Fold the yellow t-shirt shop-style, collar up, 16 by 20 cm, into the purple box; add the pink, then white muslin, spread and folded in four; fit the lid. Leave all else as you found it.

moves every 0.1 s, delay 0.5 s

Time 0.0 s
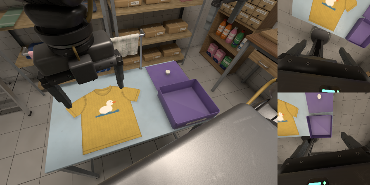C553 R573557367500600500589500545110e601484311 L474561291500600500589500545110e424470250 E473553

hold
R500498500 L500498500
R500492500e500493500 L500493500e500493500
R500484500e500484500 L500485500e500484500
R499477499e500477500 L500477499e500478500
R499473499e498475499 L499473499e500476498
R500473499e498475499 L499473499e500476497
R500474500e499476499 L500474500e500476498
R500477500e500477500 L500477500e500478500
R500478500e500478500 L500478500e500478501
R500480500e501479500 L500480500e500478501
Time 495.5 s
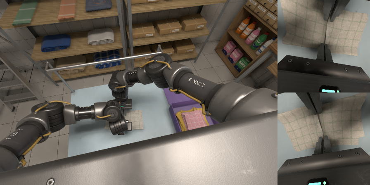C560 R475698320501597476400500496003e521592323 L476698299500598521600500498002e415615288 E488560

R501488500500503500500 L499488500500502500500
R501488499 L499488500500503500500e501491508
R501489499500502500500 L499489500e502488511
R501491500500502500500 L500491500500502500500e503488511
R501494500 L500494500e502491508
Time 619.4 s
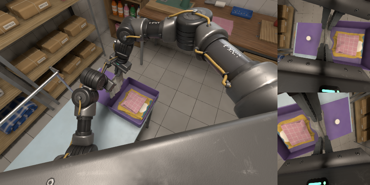C560 R466649365470595501420475555009e538564340 L457649351508586551580525445003e442637257 E488560

R519511489 L518512487500500502500
R522506487501500501500e531502505 L522508485500500501500
R523505486 L522507485
R523505486 L522507485
R522507486 L521508485
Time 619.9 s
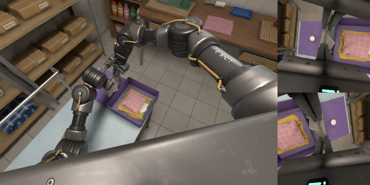C560 R464658368464593502422469554009e540571339 L455657354501586550578531446003e429637259 E488560

R522509486 L521509485499500500500
R521510486 L521510485
R521511486 L520512485
R520511486499500499500 L519513485498500500500
R520512486 L519513485
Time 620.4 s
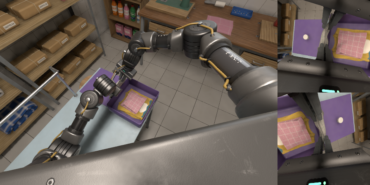C560 R474662362463593503422467554009e554573341 L465661347500586551578532446003e424637258 E488560

R519513486 L519513485498500500500
R519514486 L518514486498500500500
R518514487499500499500 L518514486498499500500
R514511490 L514512489
R510508493 L509508492499500500500
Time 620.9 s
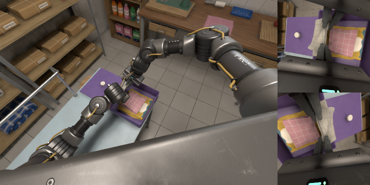C560 R484667355464593503422468554009e565577340 L475667340499587549578532446003e422636260 E488560

R505504497 L504504496
hold
hold
hold
hold
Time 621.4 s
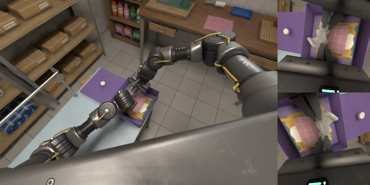C560 R492673348465593501422470555009e571581338 L483673334498588548578531446003e423635262 E488560

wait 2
R502501499 L502502498499500500500
R504504497 L505505496
R508508494500500499500 L508508494
R511510492 L510510493499500500500
R512511491 L512511492498500500500
R512511491499500499500 L512511491498499499500
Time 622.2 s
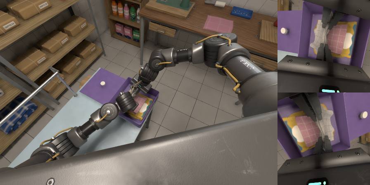C560 R493674348465594501422470555009e572581338 L484674333499588547578530445003e424635262 E488560

R512512491 L512511491498499499500
R512512491499500498500 L512512491498500500500
R512511492e506503498 L513511492498500500500
R511510492499500499500 L512511492497500500500
R510508494 L510508493
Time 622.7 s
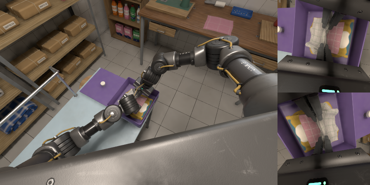C560 R497679344466594501422470555009e576584336 L489679330499589545578529445003e426635262 E488560

R507506495 L507505495
R504503498500500499500 L503502498499499500500
hold
hold
hold
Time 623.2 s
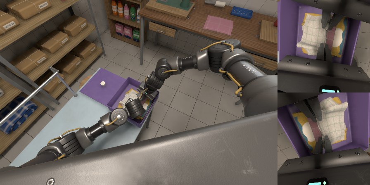C560 R503684340468595500421473555009e579586335 L495684326499591541579526445003e430636262 E488560

hold
hold
R498496501 L498497501501501499500
R495493503 L496493504502501499500
R491488506501500499500 L492488507503501498500
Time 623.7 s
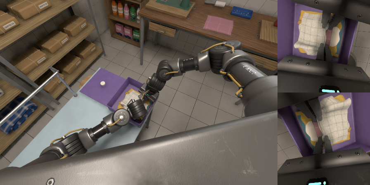C560 R505686339468595499421474555009e579587335 L496685325498591540579526445003e432636262 E488560

R489486508 L490484509503501498500
R488484509502500499500 L489483510503501498500
R488485508 L489483510503501498500
R488485509501501499500 L489484510503501498500
R487485510501501499500 L489484510503501498500
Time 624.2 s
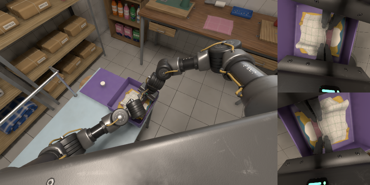C560 R503683341469595500421474555009e578585335 L495683327500590543579526445003e429636262 E488560

R487486509501501499500 L488485511503501498500
R487487510502501499500 L487485511503502498500
R487487510 L487486511503502498500
R487488510501501499500 L487486511503501498500
R487487510 L487486511503501498500
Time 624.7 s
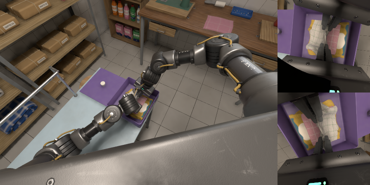C560 R497675345470595502421474555009e572581338 L489674332504588547579526445003e425636260 E488560

R487487510501501499500 L488486512
R487488511 L488486512502501499500
R487488511501501500500 L487486512502502499500
R487488511 L487486511502502499500
R487488510500502500500 L488486511502502499500
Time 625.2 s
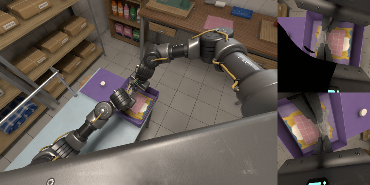C560 R490669350472596504421474556009e565576340 L483667338509585551579526444003e424637256 E488560

R487488510500502500500 L487486512502502499500
R488489510500502500500e486489502 L487487512501502499500
R490491508 L490490509
R494494505500501500500 L493493506501501500500
R497497503
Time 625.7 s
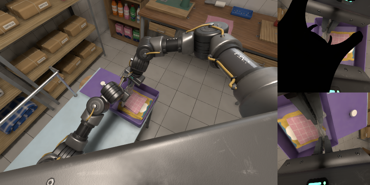C560 R484663356472596506422474558008e559573341 L476660344512584553577526442003e430639253 E488560

hold
L500499500
L500499500
hold
hold
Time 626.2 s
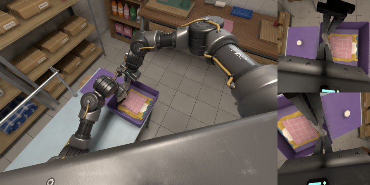C560 R480659359472596506424474559008e554569342 L472656348515583554576526440003e437639253 E488560

hold
hold
hold
hold
hold
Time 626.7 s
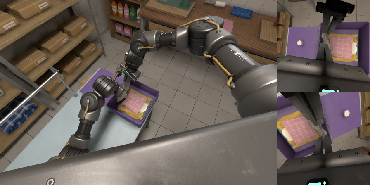C560 R480659360472596507424474559008e554569342 L472656348514583554576526441003e436639253 E488560

Le499498505
Le497497509
Le496496511
Le496495511
Le495494513
Le494493515
Le493493516
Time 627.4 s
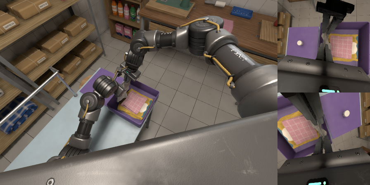C560 R480659360472596507424474559008e554569342 L472656348514583554576526441003e435639255 E488560

Le490491517
Le486489519
Le482487521
Le478485522
Le474482524
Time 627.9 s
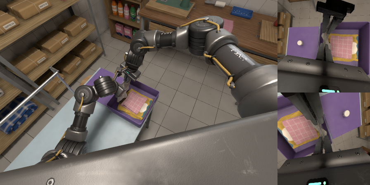C560 R480659360472596507424474559008e554569342 L472656348514582555576526441003e431636261 E488560

Le470478526
R500500500500501500500 L500500501499501500500e473479523
R501500502499502501500 L500500503499503499500e480483516
R502501503498504502500 L500500505499505499500e486489509
R503502505497506503500 L500499507500507500500e488492507
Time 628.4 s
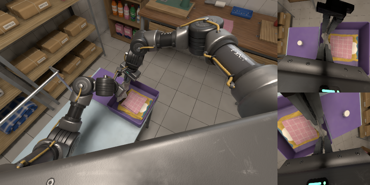C560 R480659360472596507424474559008e554569342 L472656348514582555576526441003e421629272 E488560

R502502506497507503500 L501498510500508500500
R502502506497507503500 L500499510500509500500
R502502506497507503500 L499499510500509500500
R503503507497508503500 L499499510500509500500
R503503507497508503500 L500498510500509500500
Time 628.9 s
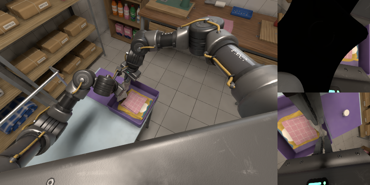C560 R480659360471595506427474563008e556570342 L472656349517583553574525437003e411622280 E488560

R503502506497507504500 L500498510500509500500
R502502505498506503500 L500499508500507499500
R502502504498505502500 L499499506500505499500
R500501502499503501500 L499499504501503500500
R500500501
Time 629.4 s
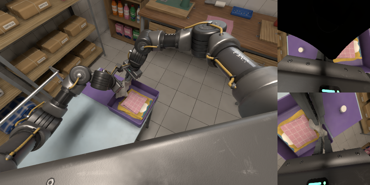C560 R481661364467594505437474573008e559573341 L472655354524583550563526427003e408618283 E488560

hold
hold
hold
hold
hold
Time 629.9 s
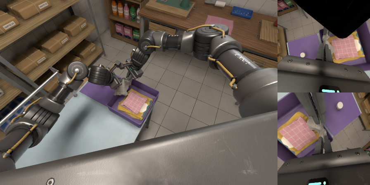C560 R482661366463593505445474579007e561575341 L472655358529583548556526421003e406616284 E488560

L500499500
hold
hold
hold
hold
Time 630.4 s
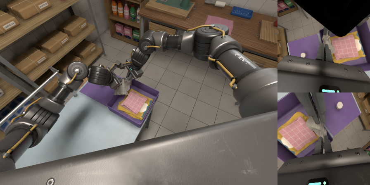C560 R482661366463593505444474579007e561575341 L472655358529583548556526421003e406616284 E488560

hold
hold
hold
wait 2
R500499499498500501500 L501499499499500499500
R500499498496499502500 L501498498498500499500
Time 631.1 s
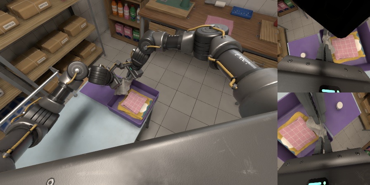C560 R482661366463593505444474579007e561575341 L472655358529583548556526421003e406616284 E488560

R501498497494498504500 L502496497497500498500
R501498496492498505500 L503494497497500498500
R502498495491498506500 L503493497497499497500e500494506
R502498494491498506500 L503493497497499497500e498491507
R502498495491497506500 L502494496496499497500e496490508
R501497495490497505500 L502494496496500498500e497490508
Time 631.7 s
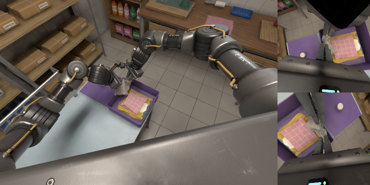C560 R482661365461592500444476579007e561575341 L472654357531583546556523421003e407615285 E488560

R501497495490498505500 L502494496496500498500e497491508
R501497495491498506500 L502493497497499497500e496491507
R502498495491498506500 L503494496497499497500e496491506
R502497496491498505500 L503493496496499498500e496490506
R502497496491497505500 L503493496496499498500e497490507
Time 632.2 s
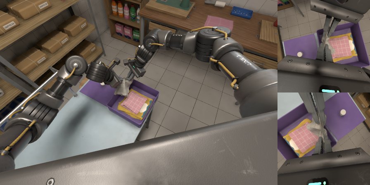C560 R483660363452586484443484580007e563576340 L473651355534585541558516420003e406612289 E488560

R502497496491497505500 L503494497497500497500e496491506
R502498496493498504500 L502495497497500498500e495492505
R501498498495499503503 L501496498498500498500e495492504
hold
R501500499499500500511
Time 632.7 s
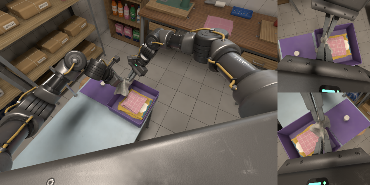C560 R483659361445577468441491580007e560578340 L475648354537586537560509420003e404607292 E488560

hold
R499500499500500500508
R499500500
R500500500500500500509
R500500500
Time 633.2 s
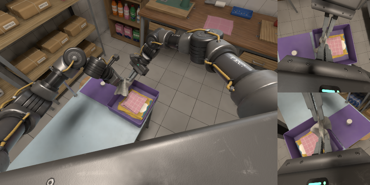C560 R484658360442572461440495580018e558578340 L476647353539586534560505420003e403604294 E488560

hold
hold
hold
hold
hold
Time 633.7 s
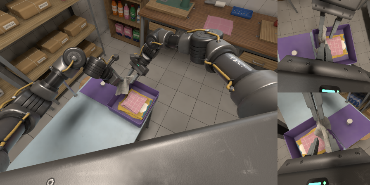C560 R484658359442572461440495580035e558578340 L475647353539585534560505420003e403604294 E488560

hold
hold
hold
hold
hold
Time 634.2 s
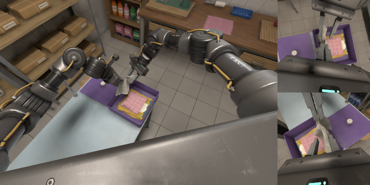C560 R484658359443572461440495580035e558578340 L475647353539585534560505420003e403604294 E488560

hold
hold
hold
hold
R500500501
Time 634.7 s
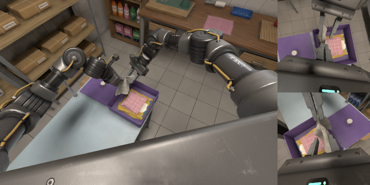C560 R484658359442572461440495580035e558578340 L475647353539585534560505420003e403604294 E488560

R500501502500500500495
R500502503
R500502503500500500489
R500501503
R500501503
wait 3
R500500500500500500494
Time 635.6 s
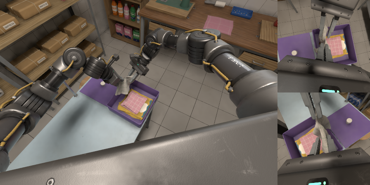C560 R484659361442572461440495580024e556578339 L476647353539585534560505420003e403604294 E488560

hold
hold
hold
R500499499500500500493
hold
R500500500
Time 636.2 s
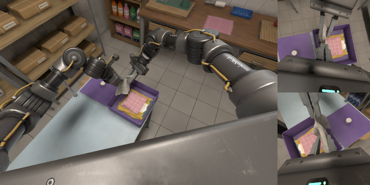C560 R484659361442572461440495580018e555578339 L475647353539585534560505420003e403604294 E488560

hold
R500500500500500500496
hold
hold
hold
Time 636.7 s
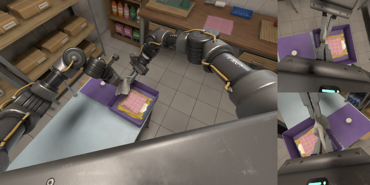C560 R484659361442572461440495580012e555578339 L475647353539585534560505420003e403604294 E488560

R500500500500500500495
hold
R500500500500500500495
R500500500500500500495
hold
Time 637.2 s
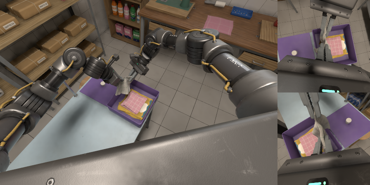C560 R484659361442572461440495580010e555578339 L475647353539585534560505420003e403604294 E488560

hold
hold
R500500499500500500490
hold
hold
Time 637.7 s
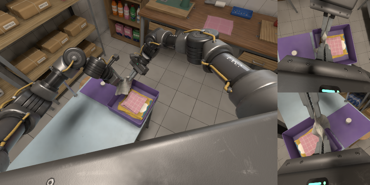C560 R484659361442572461440495580003e555578339 L476647353539585534560505420003e403604294 E488560

hold
hold
hold
hold
R500499500502499499500 L499499499500499501500
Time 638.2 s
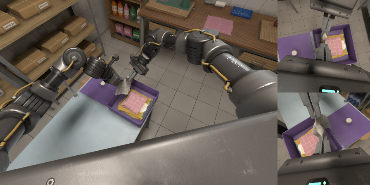C560 R484659361442572461440495580003e555578339 L476647353539585534560505420003e403604294 E488560

R499498500504498498500 L498500498500498502500e497494503
R498497500506498497500 L497500497500496503500e495492504
R498496499508497496500 L496500496500495504500
R497496498509497495500 L495501495500495504500e498493504
R497496499508497495500 L496501494500495504500e497491505
R497496499508497496500 L495501495500495504500e497490506
R498496499509496496500 L495502495500495504500e500491506
R498496499509496495500 L495501495500495504500e501491506
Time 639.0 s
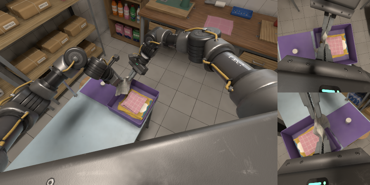C560 R483658361447577465437491577003e557576340 L474647352534587536564507423003e402602295 E488560

R498496499508497495500 L496501495500495504500e502491507
R497496499508497495500 L496501495500495504500e503490507
R497496499509497495500 L496501495500495504500e504489508
R497495499509496495500 L496501495499495504500e504489508
R498496499509496496500 L495501495499495504500e504488509
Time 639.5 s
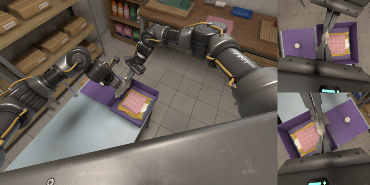C560 R482656361455586475432485572003e558572341 L472648350525589539569512429003e401598297 E488560

R498495500508497496500 L495501495500495504500e504486509
R498496500508497495500 L495501495500495505500e503482511
R498496500507497496500 L496501495e503483509
R498497500505498497500 L497500497499498502500e502489506
Le502494503
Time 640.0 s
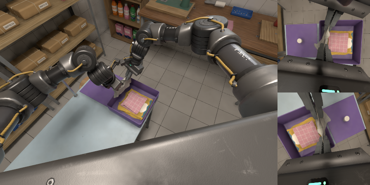C560 R480654360464592486426481565003e557568342 L470648347515590540575516435003e403592301 E488560

L499500499500499501500
hold
hold
R501500500
hold
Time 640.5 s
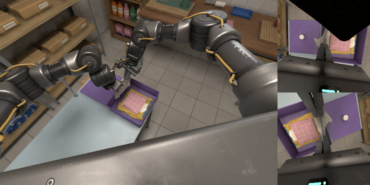C560 R479652360469595494423479560003e554565343 L468649346509591541577520439003e404586305 E488560

hold
R502503499501499501500 L501504499501500501500e502499501
R503507498501499502500 L503508498502499502500e505498503
R504513497502499504500 L505512496503498503500e508496505
R505517496503498505500 L506516495503498504500e511496506
R505518496504498505500 L506518495504498504500e514497506
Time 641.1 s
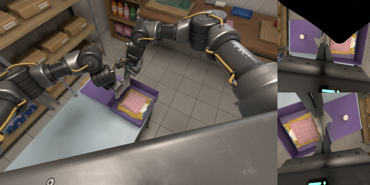C560 R479653360470595494423479560003e554565343 L468649346508591542577521440003e404586305 E488560

R504518496503498504500 L505518496503498504500e514497506
R503519497503498504500 L504518496503499504500e515496506
R503520497503499504500 L502519496503499504500e515495506
R504519496503499504500 L503519496503499504500e517498505
R506517495502499503500 L506517495502499503500e517502503
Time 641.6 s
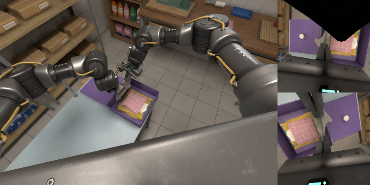C560 R481658359465593496423473557003e560570342 L470654344503589546577527442003e409584307 E488560

R510512493 L511513492
R514508491 L514509489
R516505489 L516505489e520502502
R516506488 L516506489e523497504
R515508490 L515508489e520499503
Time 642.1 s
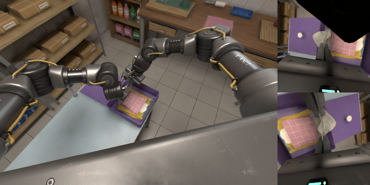C560 R483668357459591500423465554003e565578340 L472664342497586551577535446003e417583309 E488560

R514510491 L515510490499500499500
R513512492499500499500 L514512490
R511512493499500498500 L512514491498500498500
R510513493498500497500 L512515491498500498500
R511512493 L512514491498500498500
